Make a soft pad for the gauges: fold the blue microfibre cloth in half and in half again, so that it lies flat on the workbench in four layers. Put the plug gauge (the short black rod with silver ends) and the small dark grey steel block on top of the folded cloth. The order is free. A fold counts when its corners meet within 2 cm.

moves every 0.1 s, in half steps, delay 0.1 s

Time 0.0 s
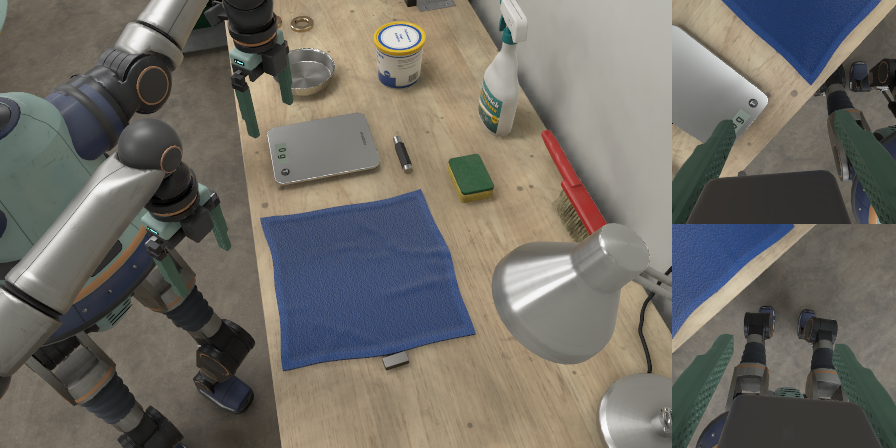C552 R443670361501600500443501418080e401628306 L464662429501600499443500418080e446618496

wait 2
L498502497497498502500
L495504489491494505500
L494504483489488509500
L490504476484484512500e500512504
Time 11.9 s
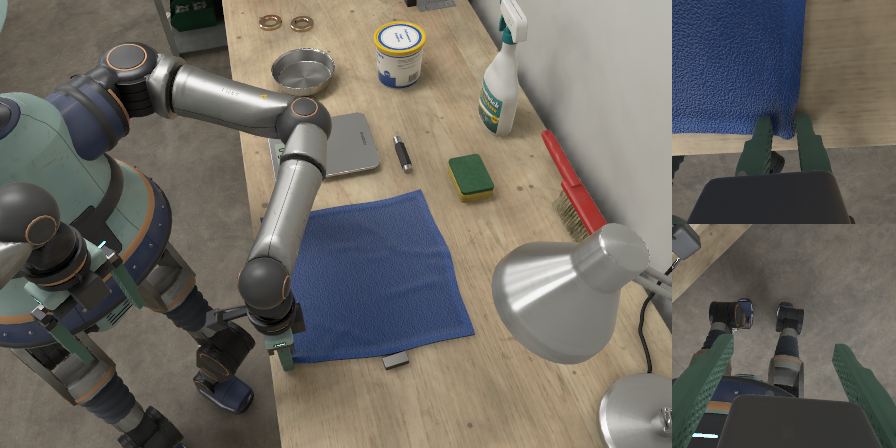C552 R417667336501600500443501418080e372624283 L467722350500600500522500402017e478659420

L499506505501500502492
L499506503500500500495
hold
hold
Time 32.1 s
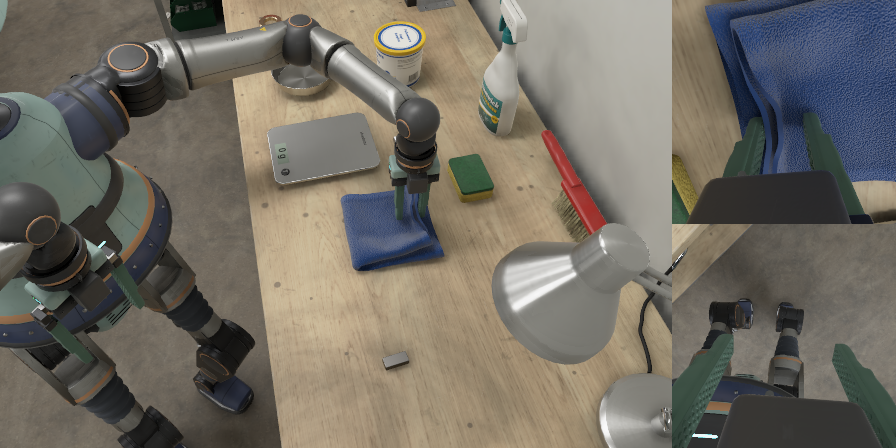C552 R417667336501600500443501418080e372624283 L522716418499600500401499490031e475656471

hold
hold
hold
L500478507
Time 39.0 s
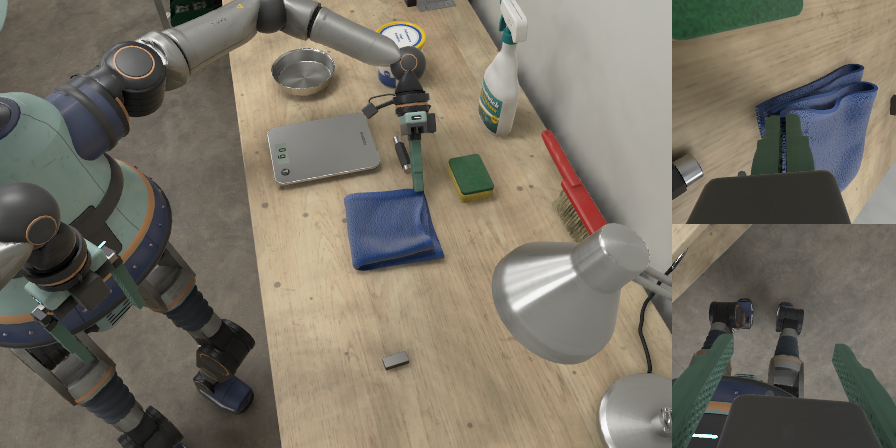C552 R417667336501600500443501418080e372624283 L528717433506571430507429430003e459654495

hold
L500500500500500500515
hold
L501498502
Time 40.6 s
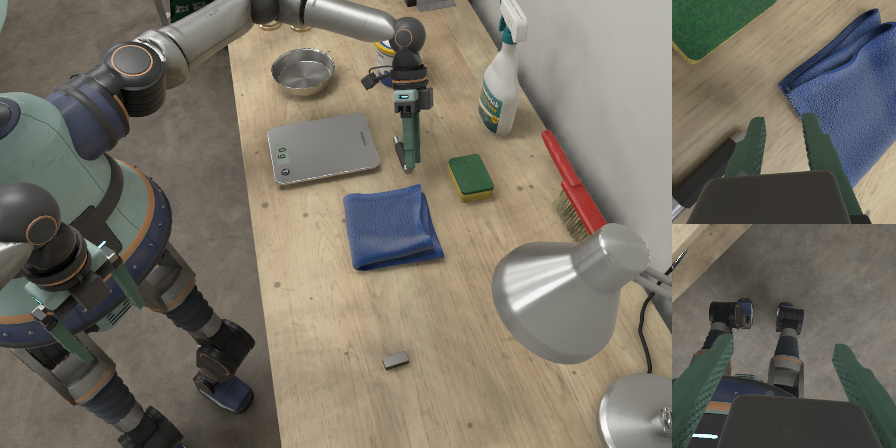C552 R417667336501600500443501418080e372624283 L525709444505586449462454420034e456651498

L496496516518528487500
L495496515516528488500
L493496516517528490500
L494498518520530490500
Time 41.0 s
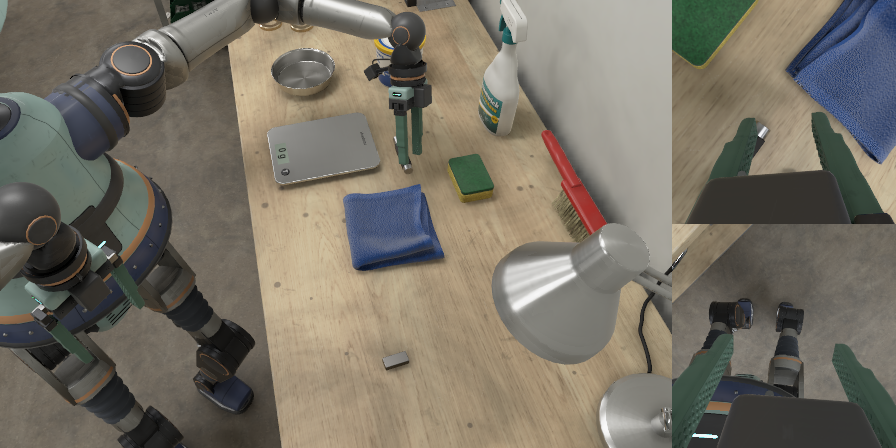C552 R417667336501600500443501418080e372624283 L524709449504592461439471426044e456650497

L493498516518530491500
L493498516516530492500
L494498518518530491500
L493500516516530492500
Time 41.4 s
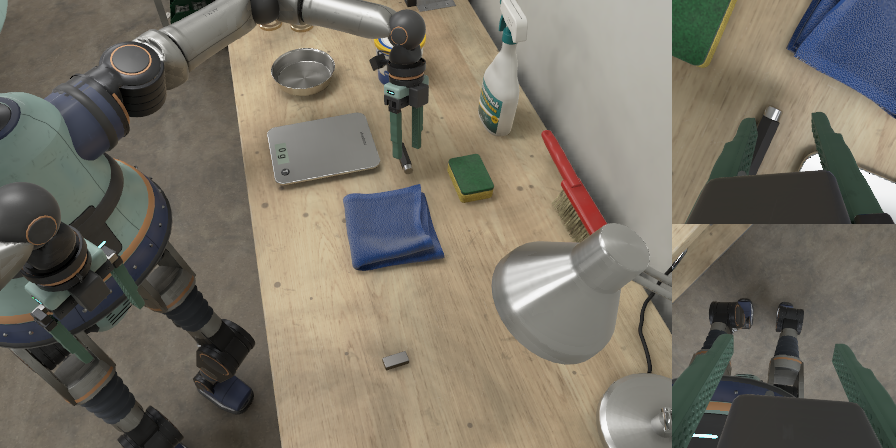C552 R417667336501600500443501418080e372624283 L523708452502596472424484437044e456651497

L493502516517530494500
L494502518517530497500
L493504519517532497500
L492506517517532497500
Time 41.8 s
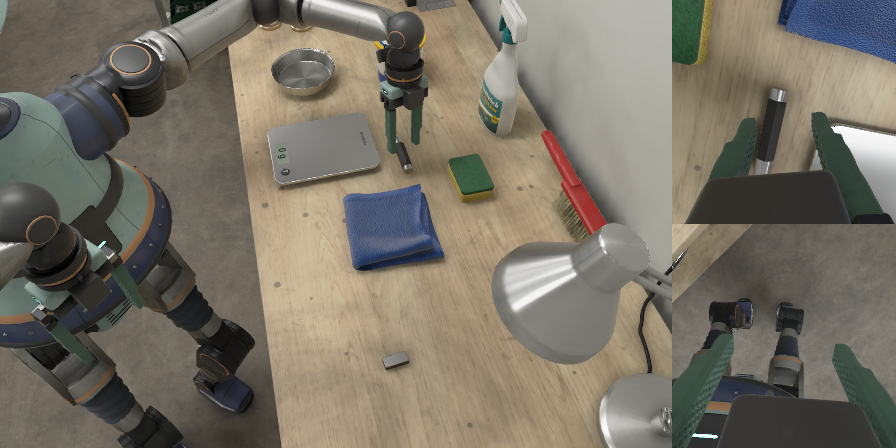C552 R417667336501600500443501418080e372624283 L521708456501599484411494455044e457651496

L492508517518530499500
L493514516516530500500
L494518513514528501500
L497512507510518501500
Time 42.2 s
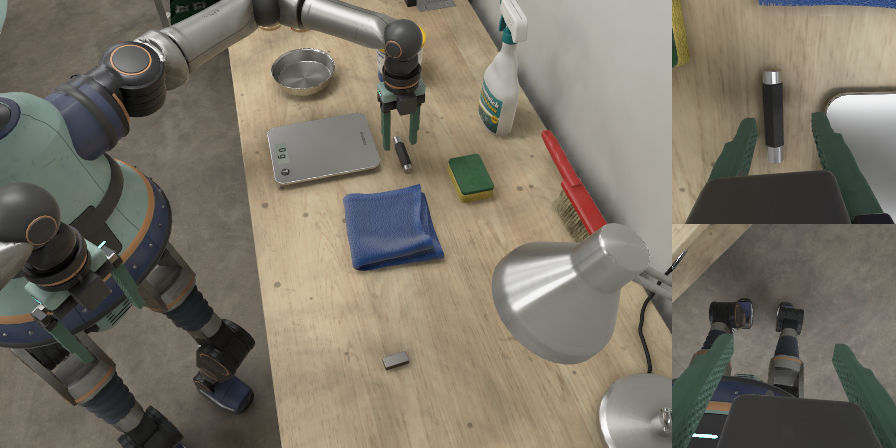C552 R417667336501600500443501418080e372624283 L519711459500600498402500479044e458651496

hold
hold
hold
L507514503499498498500
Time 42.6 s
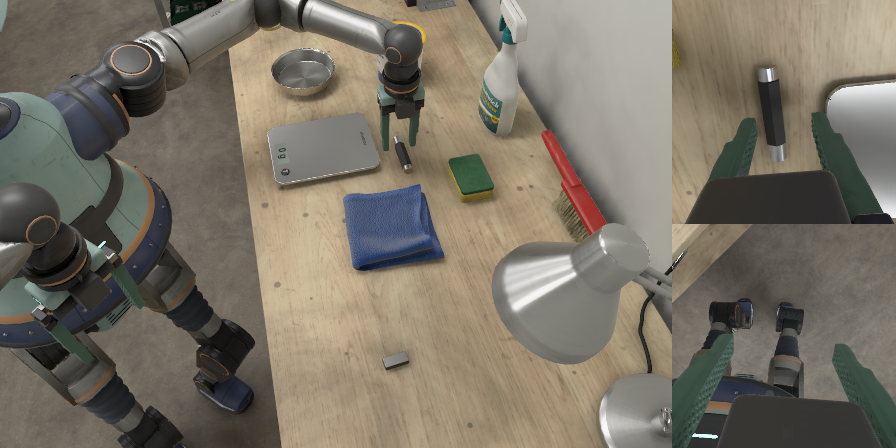C552 R417667336501600500443501418080e372624283 L519712460500600500402500482044e458651495

L513526506499496498500
L513534506500496500500
L512536504500496500500
L507532503
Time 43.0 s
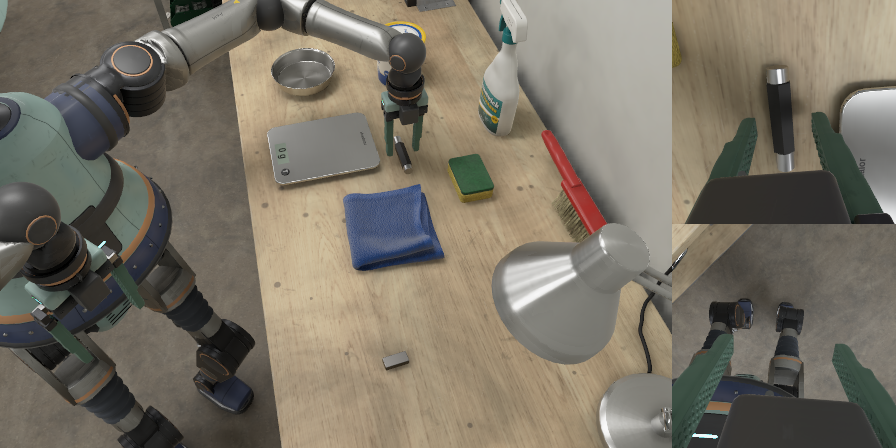C552 R417667336501600500443501418080e372624283 L522719461500600500402500479044e459653494

L503526501500500500460
L502518499500500500460
L500510500500500500460
L500502500500500500466
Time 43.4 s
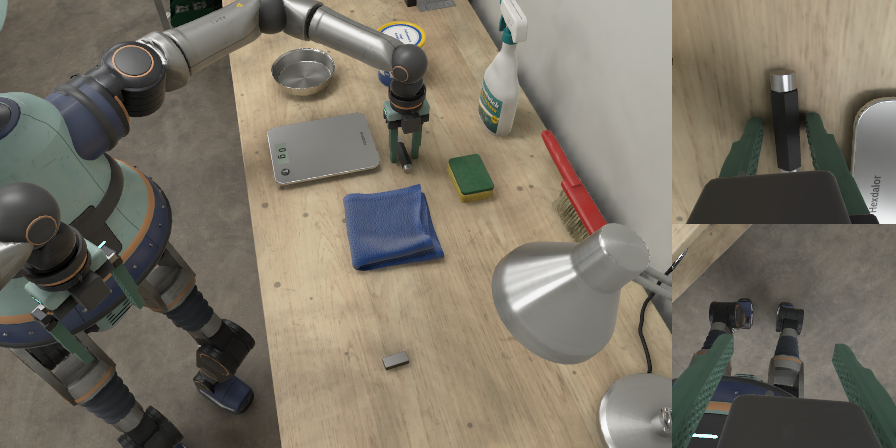C552 R417667336501600500443501418080e372624283 L523723461500600500402500479025e460654493

hold
L500500500
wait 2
L499480494
L498460485500498500500
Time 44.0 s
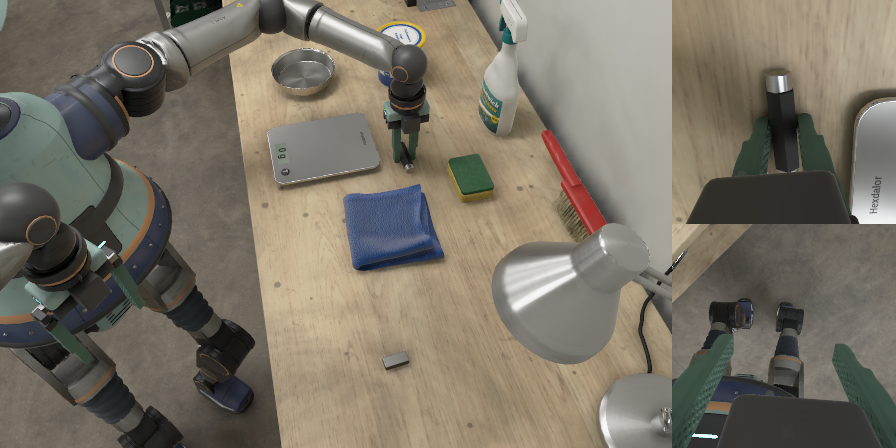C552 R417667336501600500443501418080e372624283 L522723461500600500402500479021e460654493

L497448472500488500500
L496450463500478500500
L495456461500470500500
L495464461500468500500e513492490
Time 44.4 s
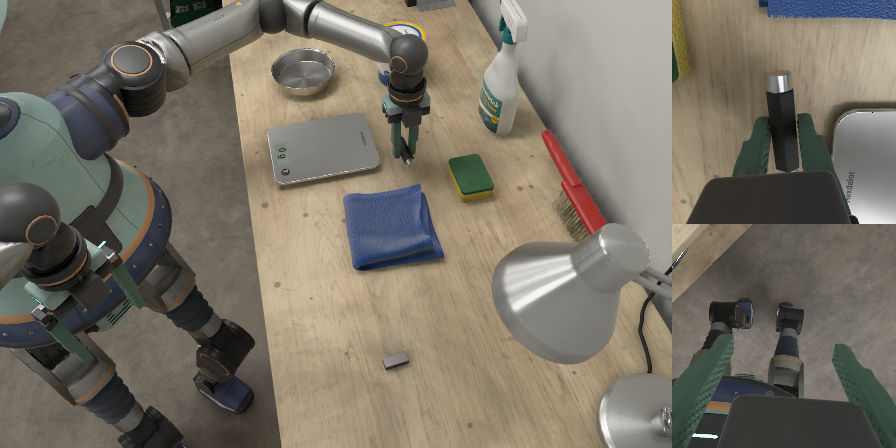C552 R417667336501600500443501418080e372624283 L522712454500600500405500468021e461653492

L493472458500466500500
L493476458500464500500
L494482459500464500500
L494484459500464500500
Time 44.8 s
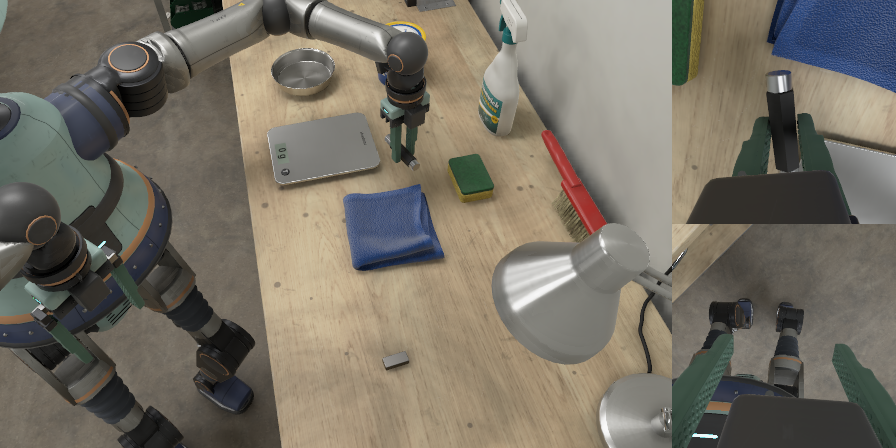C552 R417667336501600500443501418080e372624283 L520706445500600500417500444021e465652488

L494488459500464500500
L494490459500466500500
L494492459500466500500
L494494459500464500500
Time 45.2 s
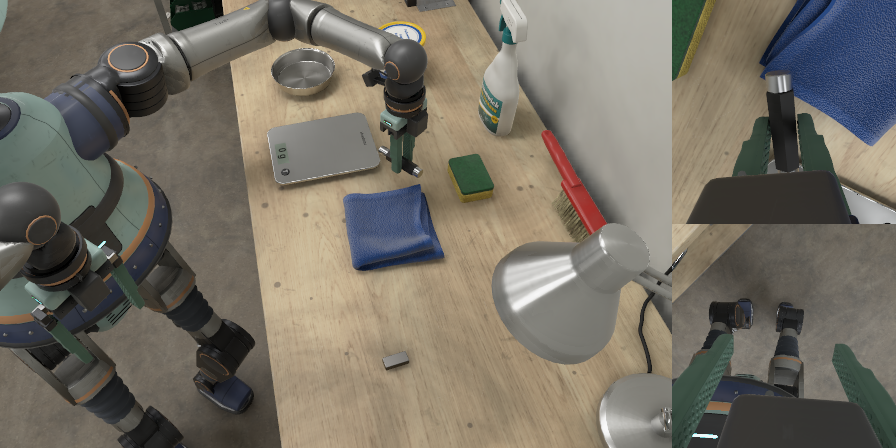C552 R417667336501600500443501418080e372624283 L519704437500600500433500426021e467653485

L493496458498464501500
L494498459498464501500
L494500459500464500500
L493504458500466500500
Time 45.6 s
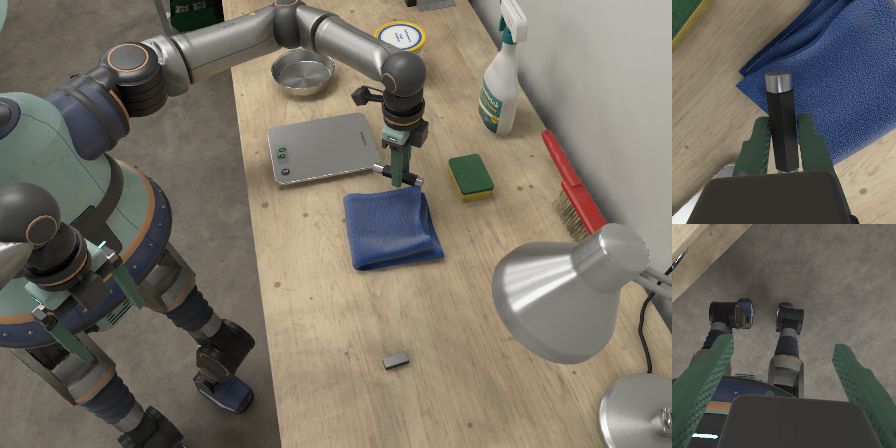C552 R417667336501600500443501418080e372624283 L518703428500600500455500411021e470653480

L495506456500466500500
L495508456500464500500
L492512453500464500500
L492516453499464498500e515502470
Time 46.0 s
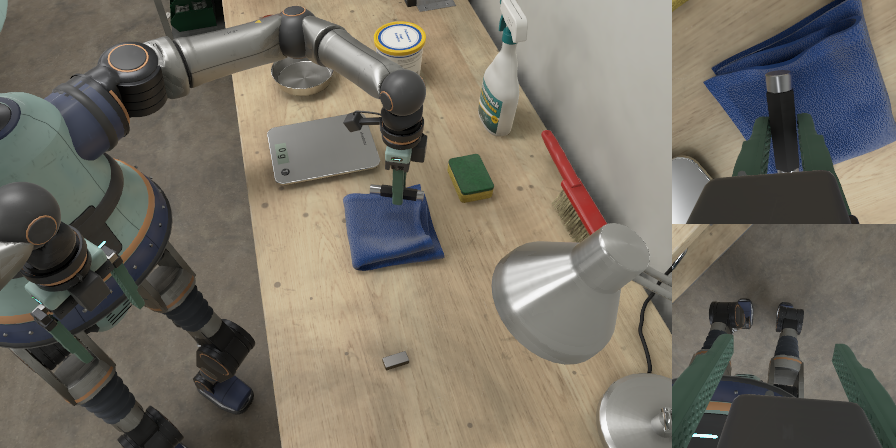C552 R417667336501600500443501418080e372624283 L516705418500600500484500401021e474655473

L491522451500464500500e511506472
L491528451500468500500e512512467
L491540451500480500500e511514468
L495548456
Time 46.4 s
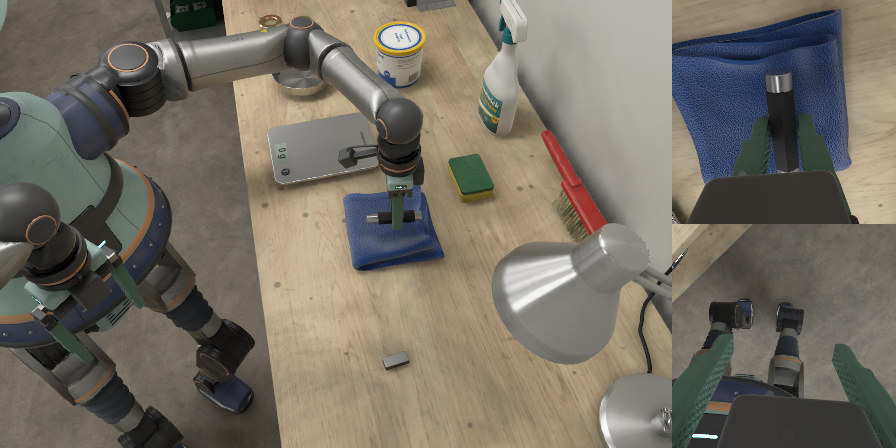C552 R417667336501600500443501418080e372624283 L515711407500600500508500400021e477657465

L496542470
L497532483500500500516
L499518494
hold
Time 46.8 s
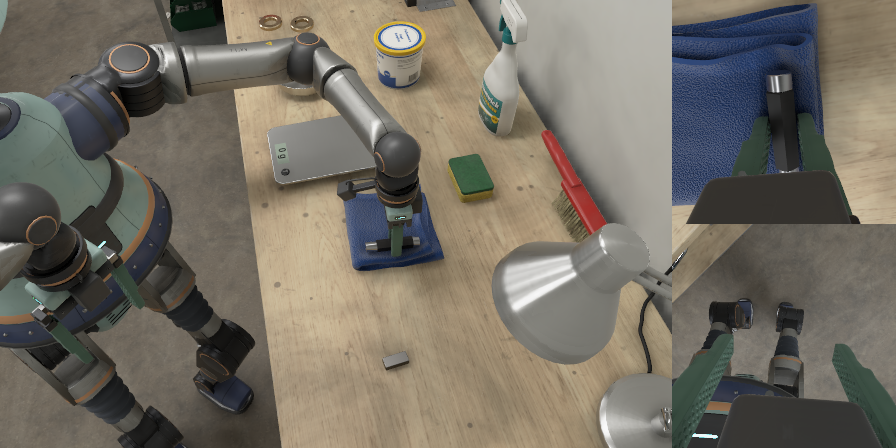C552 R417667336501600500443501418080e372624283 L514719401500600501510501400030e478660462

L500502500
hold
hold
hold
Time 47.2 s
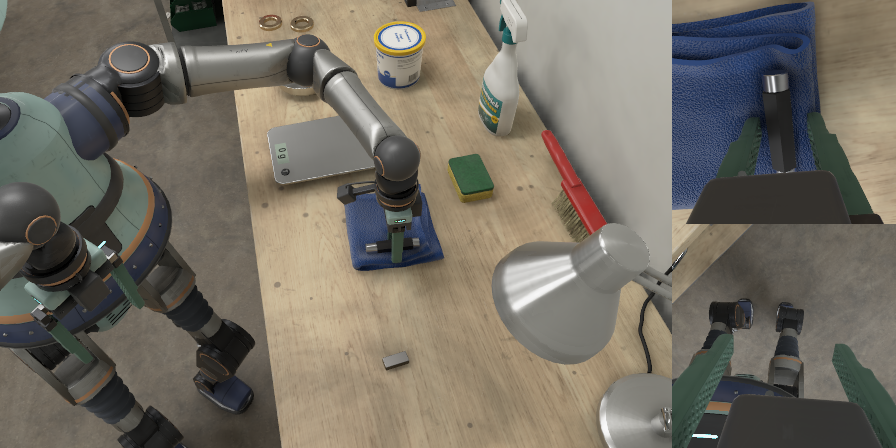C552 R417667336501600500443501418080e372624283 L514719401500600500510500400037e478660462

L500500500
hold
hold
hold
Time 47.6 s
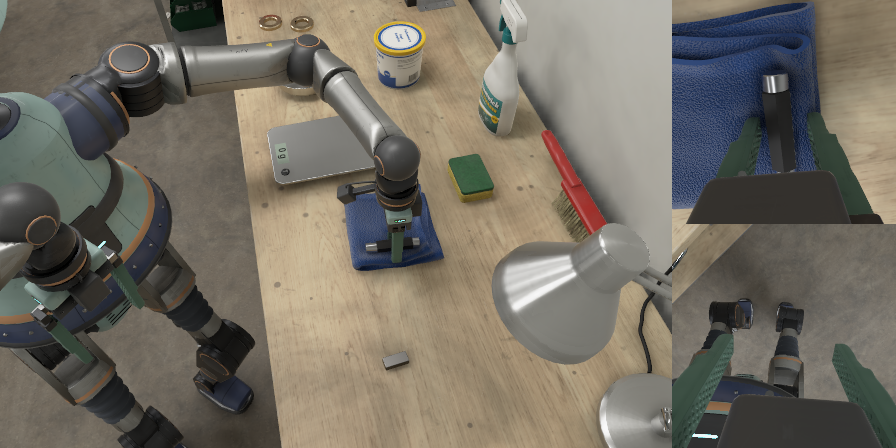C552 R417667336501600500443501418080e372624283 L514719401500600500510500400037e478660462

hold
hold
hold
hold
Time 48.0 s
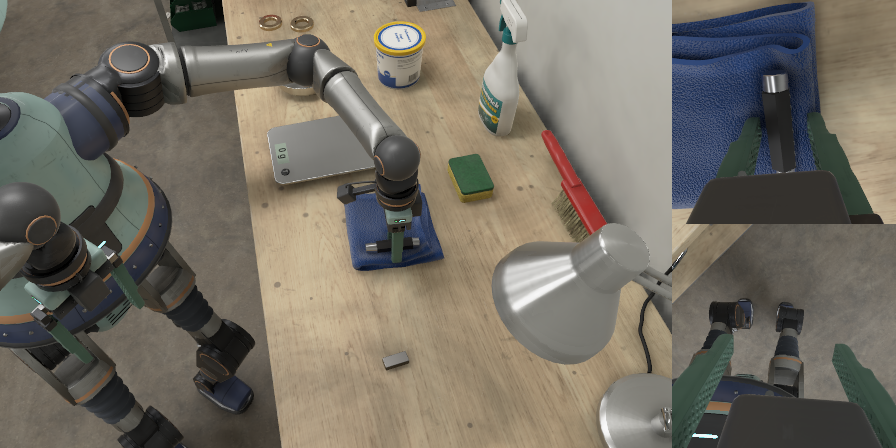C552 R417667336501600500443501418080e372624283 L514719401500600500510500400037e478660462

L499480494
L499456482
L498440462499496498500
L495436442500494500507
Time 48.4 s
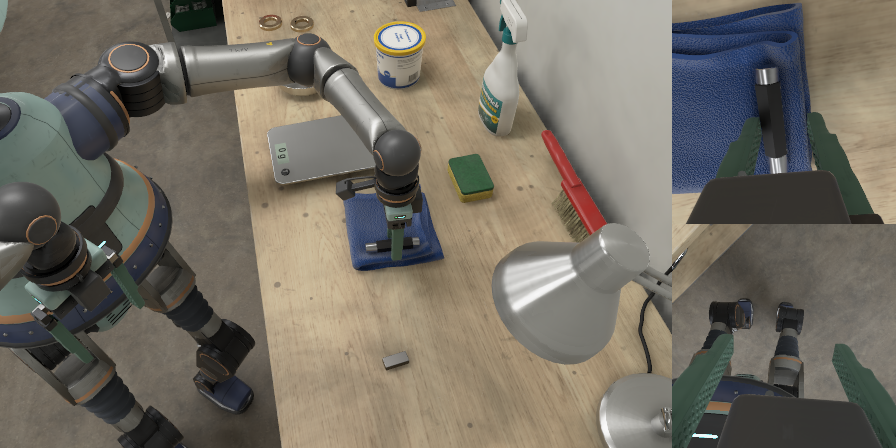C552 R417667336501600500443501418080e372624283 L514713398500600500510500401037e478659460

L492446425500492500500
L490460410500490500500
L491478405500488500500
L491492400500488500500e499488409
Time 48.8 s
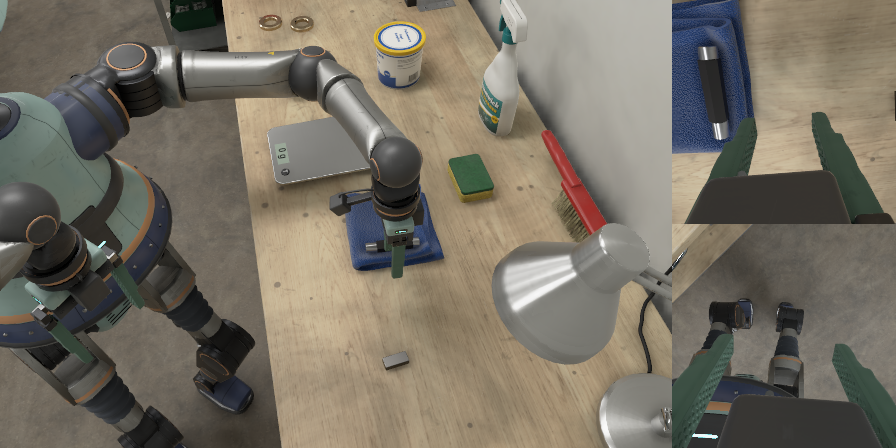C552 R417667336501600500443501418080e372624283 L512702381500600500517500401044e481655446

L489506401497488499500e494494410
L490516403497488499500e487498410
L490528410500490500500
L491536419499492498500
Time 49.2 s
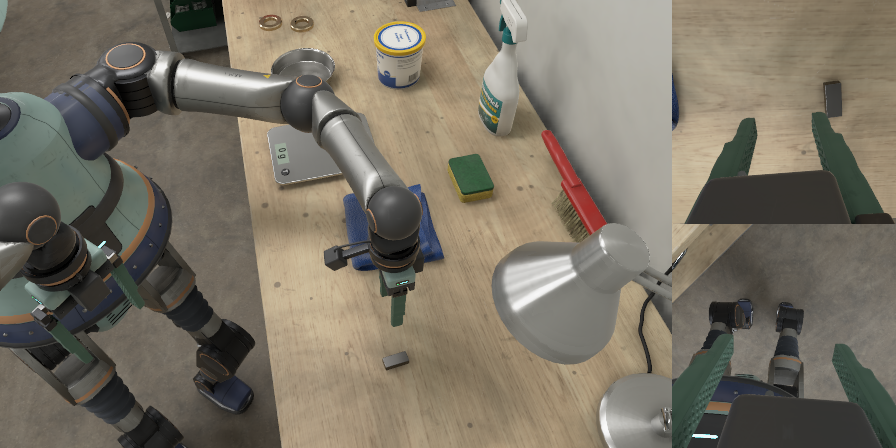C552 R417667336501600500443501418080e372624283 L509705357499600500526500404044e478654420

L494538440
L497534464500498500500
L500520484
L500506496
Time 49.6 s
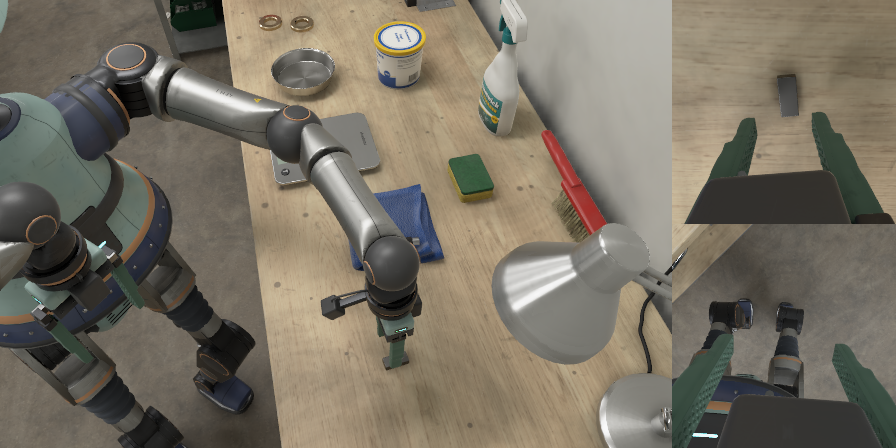C552 R417667336501600500443501418080e372624283 L508712348499600500529500404044e475656411

hold
hold
L507514500
L514528501499498498500
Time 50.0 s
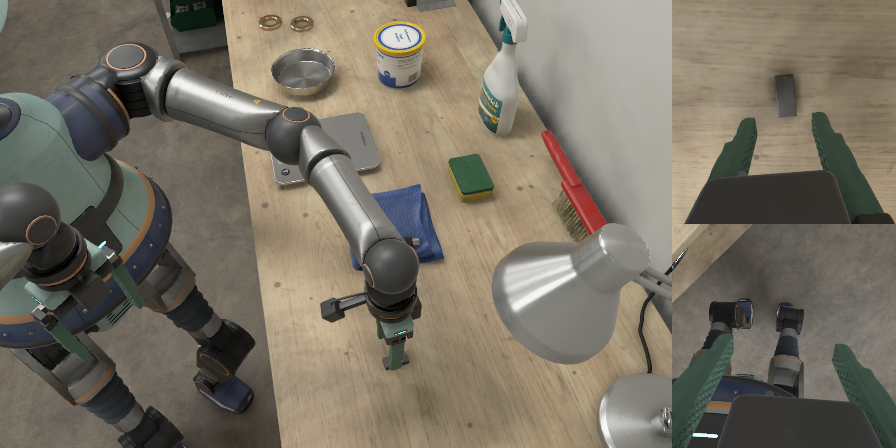C552 R417667336501600500443501418080e372624283 L508712348500600500529500404044e474656410

L514536501
L512538500500498500500
L506532499
L503526501500500500460
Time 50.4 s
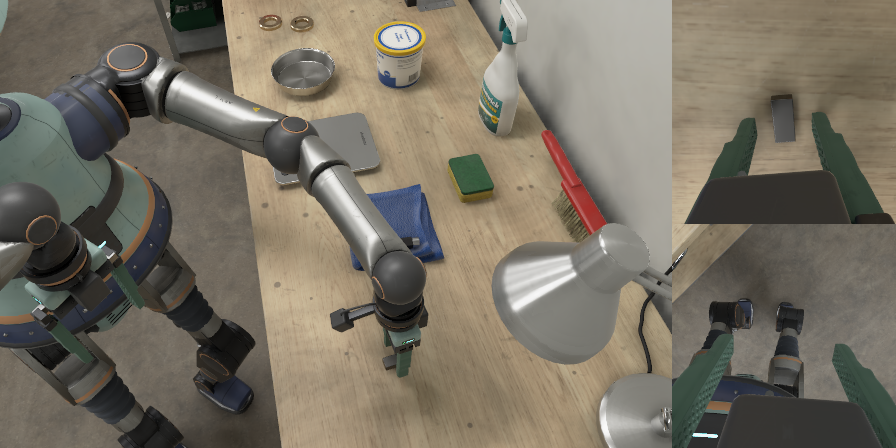C552 R417667336501600500443501418080e372624283 L511720348500600500530500405044e473660408

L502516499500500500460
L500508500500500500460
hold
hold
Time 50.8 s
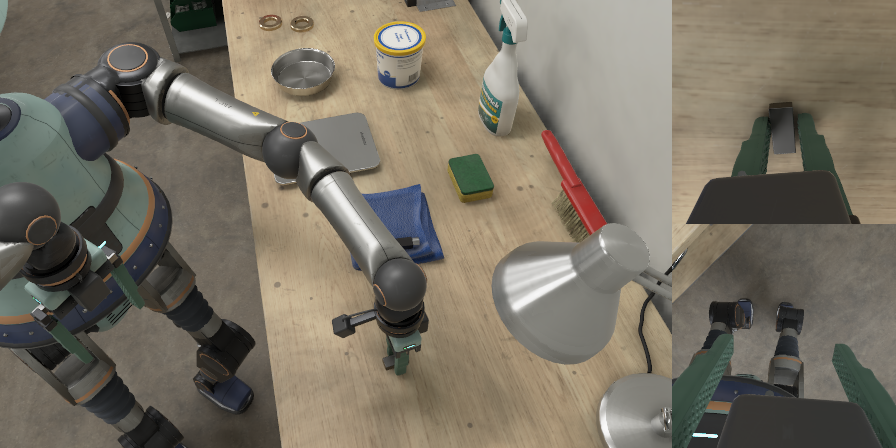C552 R417667336501600500443501418080e372624283 L511723348500600500530500405018e473661408

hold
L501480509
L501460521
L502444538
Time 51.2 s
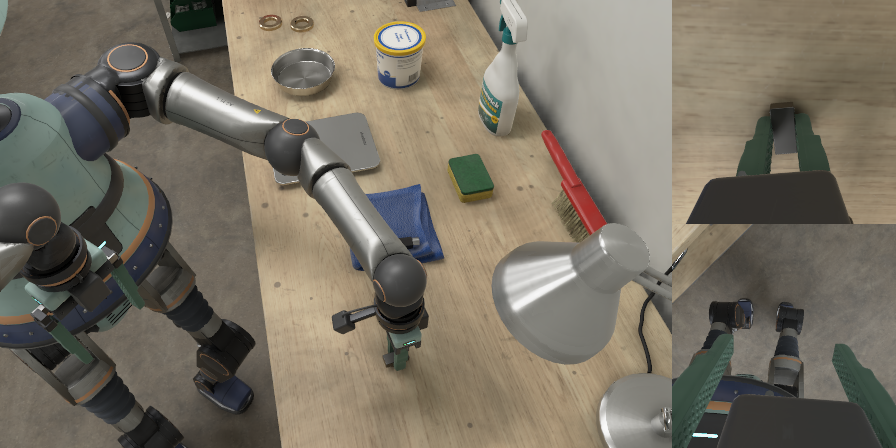C552 R417667336501600500443501418080e372624283 L512719350500600500530500405018e474660411

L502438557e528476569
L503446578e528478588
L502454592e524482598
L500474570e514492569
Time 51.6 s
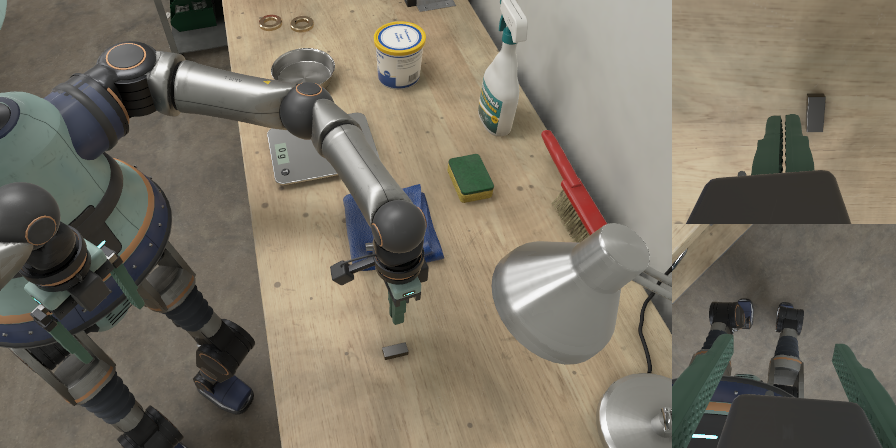C552 R417667336501600500443501418080e372624283 L512707366501600499530499405000e480655430

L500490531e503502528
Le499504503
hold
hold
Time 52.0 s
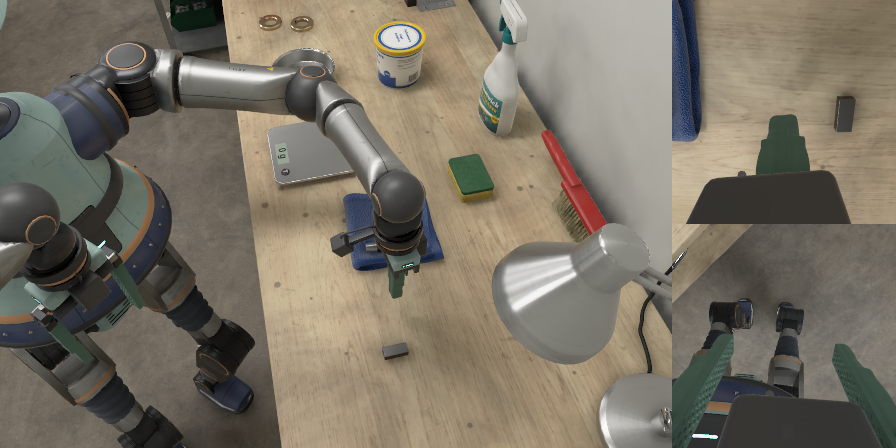C552 R417667336501600500443501418080e372624283 L512705370500600499530499405000e481656434

R500500500 L499502479500502500540
L498504454500506500540
L497514434500510500540
L496522428500510500533
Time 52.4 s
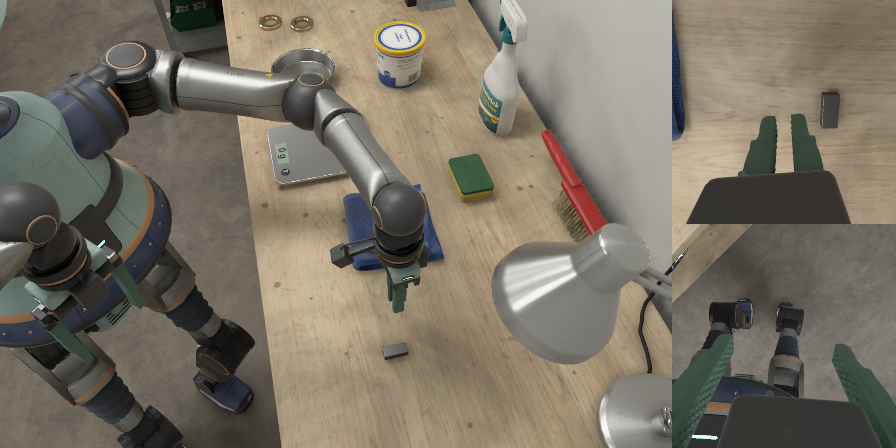C552 R417667336501600500443501418080e372624283 L512706364500600500527500404016e480655428

L496528439502508499500
L498526459502506499500
L499516479
L501506495
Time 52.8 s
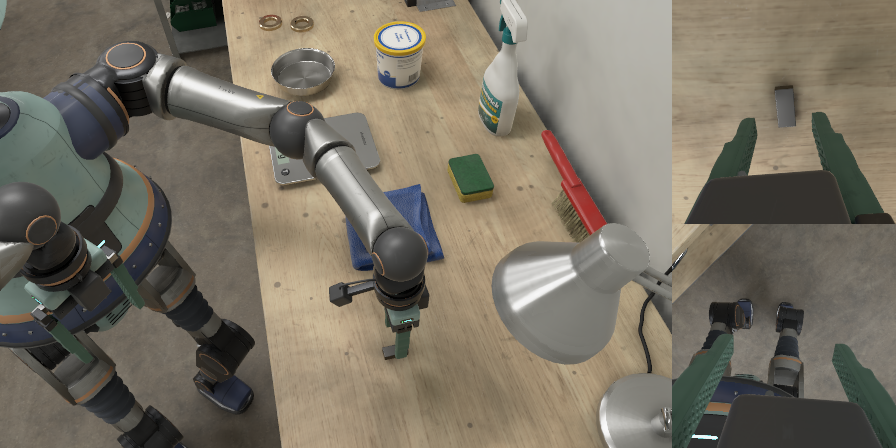C552 R417667336501600500443501418080e372624283 L511712352500600501522501402044e476656414

hold
hold
L500522500497498499500
L501542502497496499500
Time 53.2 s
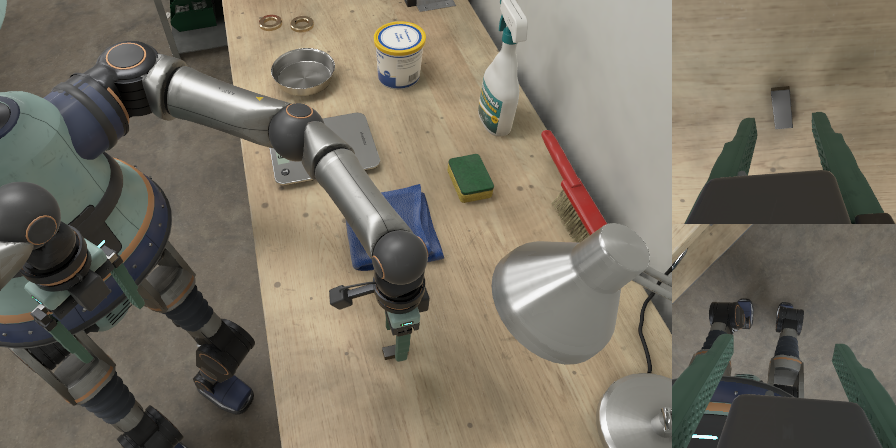C552 R417667336501600500443501418080e372624283 L511712352500600500522500402044e475657413

L503548501500496500500
L502540499500498500460
L499526498500500500460
L501512502500500500460
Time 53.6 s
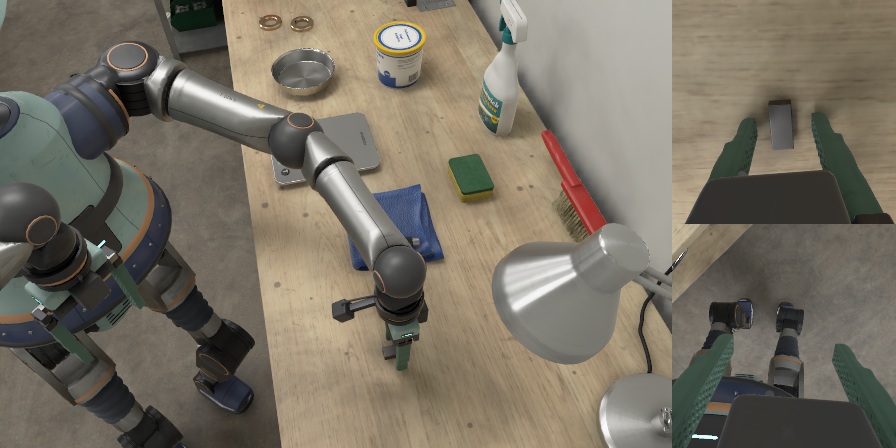C552 R417667336501600500443501418080e372624283 L512722352500600500524500403039e475661413

L500502500500500500466
L500500500
hold
hold
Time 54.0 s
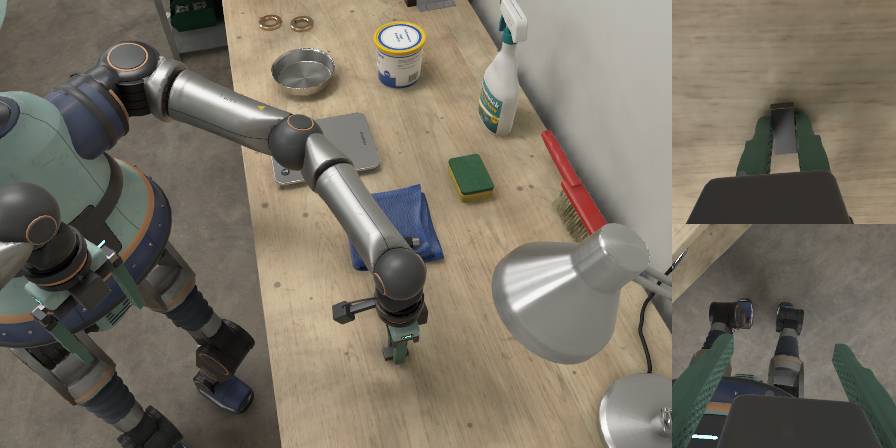C552 R417667336501600500443501418080e372624283 L512723352500600500524500403017e475662413

L501480509
L500460519
L501446537e521472546
L502442553e521476562
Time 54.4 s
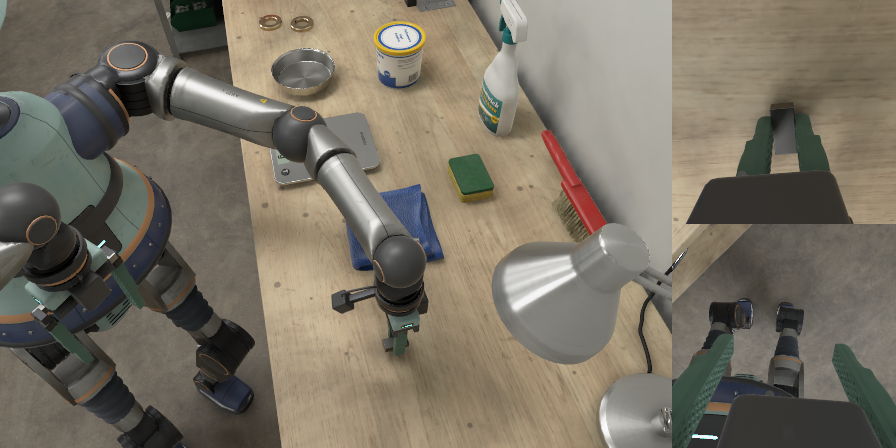C552 R417667336501600500443501418080e372624283 L512716356501600500524499403017e477659419

L501444572e520482579
L503452585
L504462596
L504474598
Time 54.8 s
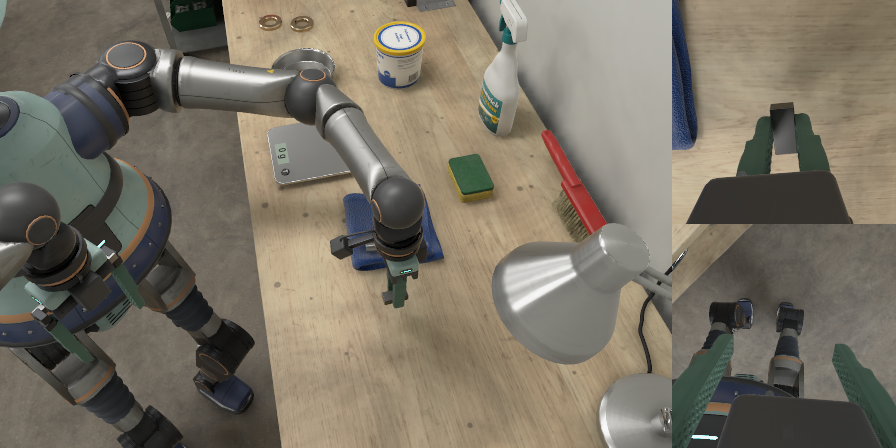C552 R417667336501600500443501418080e372624283 L512705374500600499524499403017e481656438

L502488599
L502498599
L501508602
L502516599e479498588
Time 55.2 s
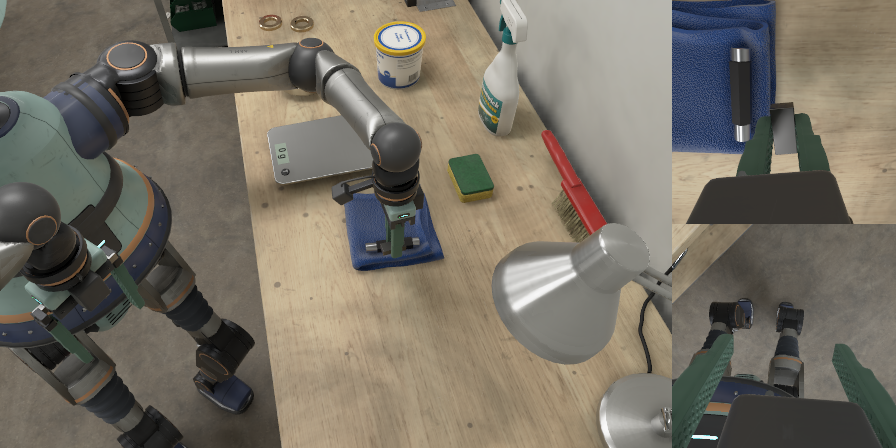C552 R417667336501600500443501418080e372624283 L513704393500600499524499403017e480656453

L502530592e475500578
L503540585e473502570
L502546569
L501548551
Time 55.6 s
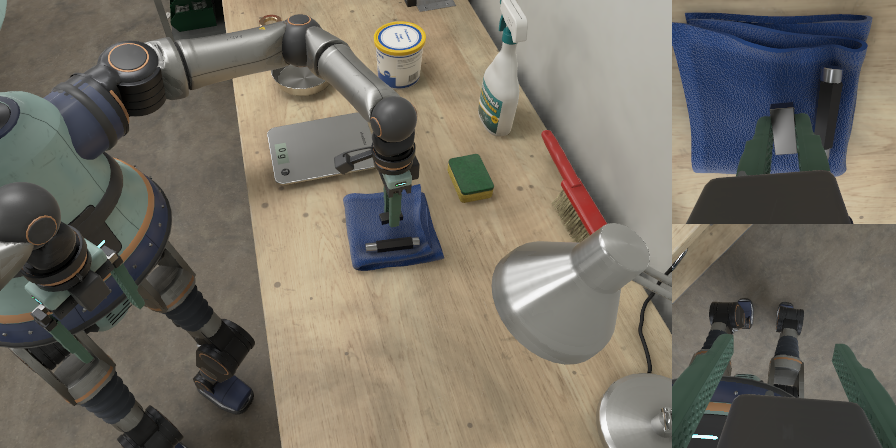C552 R417667336501600500443501418080e372624283 L513712415500600499524499403017e474657474

L501542532
L500532516500500500516
L501516506
hold
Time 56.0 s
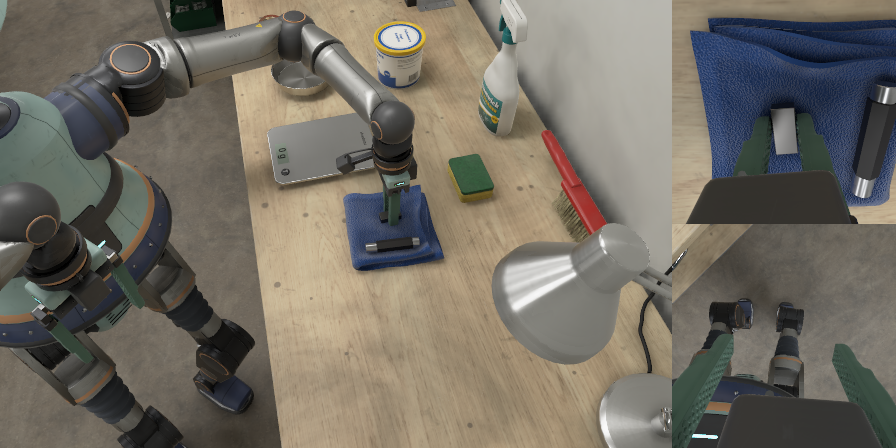C552 R417667336501600500443501418080e372624283 L513719420500600499524499403029e472658477

L500502500
hold
hold
L500500500
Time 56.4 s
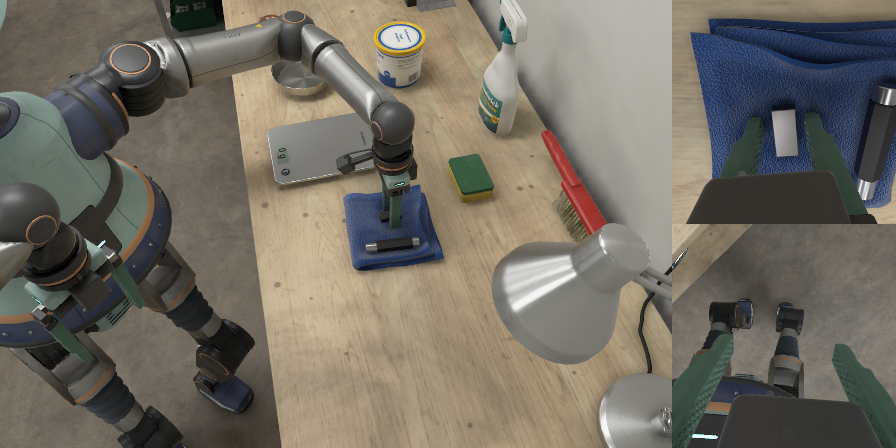C552 R417667336501600500443501418080e372624283 L513719420500600499524499403033e472658477

hold
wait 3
L498478501
L494450501
L483428503
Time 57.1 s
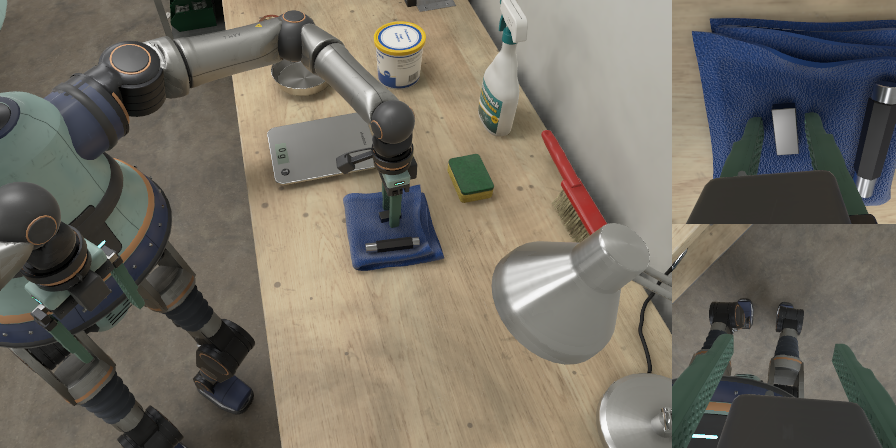C552 R417667336501600500443501418080e372624283 L513716420500600499524500403033e471657478

L471414506500500500540
L452416510502500499540
L438424514502500499540
L426434517501500502536
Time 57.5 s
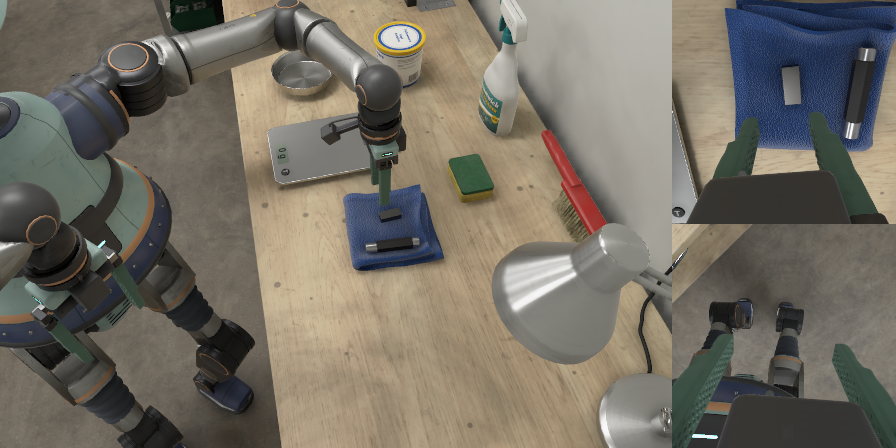C552 R417667336501600500443501418080e372624283 L505698421501600500524500403049e469652482

L422444517
L429460515
L443472511
L466486506
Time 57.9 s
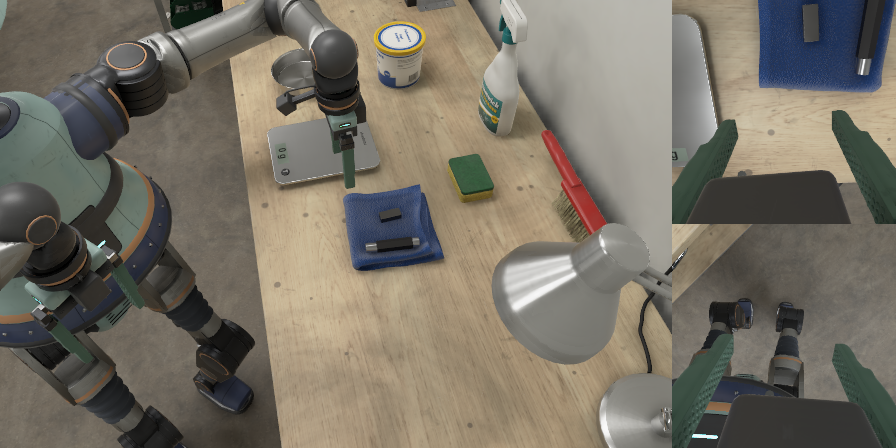C552 R417667336501600500443501418080e372624283 L491688424501600500524500403080e466650487

hold
L500500500
hold
hold
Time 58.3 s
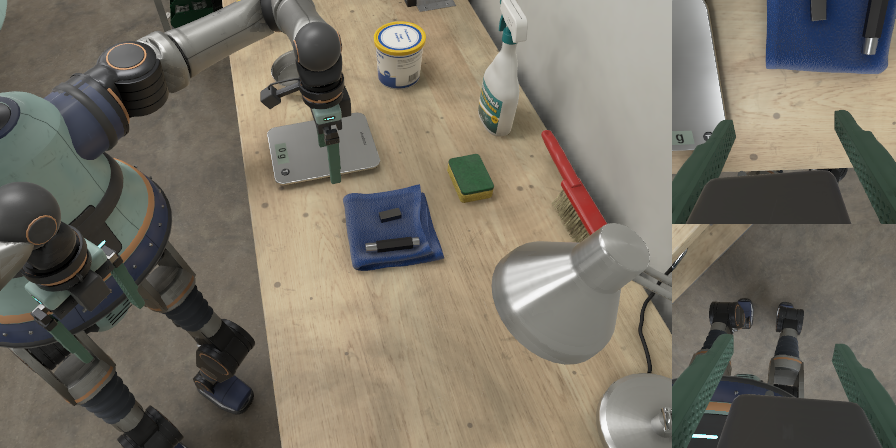C552 R417667336501600500443501418080e372624283 L486686425500600500524500403080e464649489

hold
hold
hold
hold
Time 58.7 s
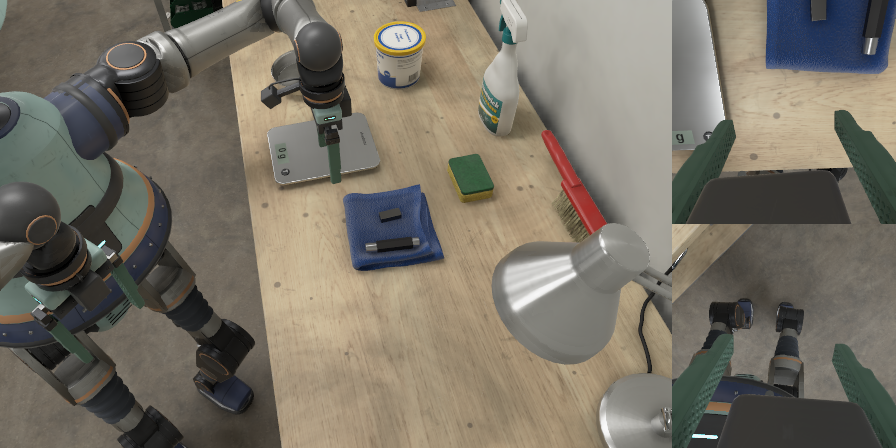C552 R417667336501600500443501418080e372624283 L486686425500600500524500403080e465649488

hold
hold
hold
hold
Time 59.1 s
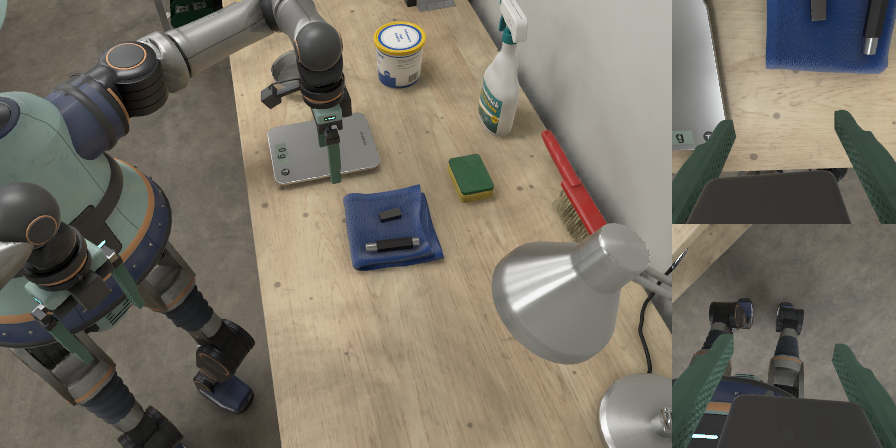C552 R417667336501600500443501418080e372624283 L486686425500600500524500403080e465649488

done
